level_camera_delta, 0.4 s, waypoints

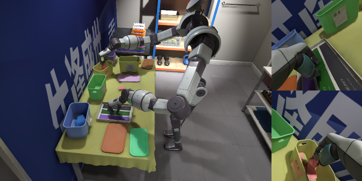R -317 956 1634, -13 99 1, -98 -13 -16, 0, tips 22 59 150, 30 71 153, 5 62 154. L -151 1100 1075, 0 100 1, 100 0 -9, 14, tips 21 -40 154, 30 -77 155, 6 -72 155. Base. Camera 1125, 2 63 78, 100 -2 0

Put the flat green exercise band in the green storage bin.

R500550500500500497504t499480503i500507501m501516501 L501503499500500500486t504468488i499519494m501512495 B500500500
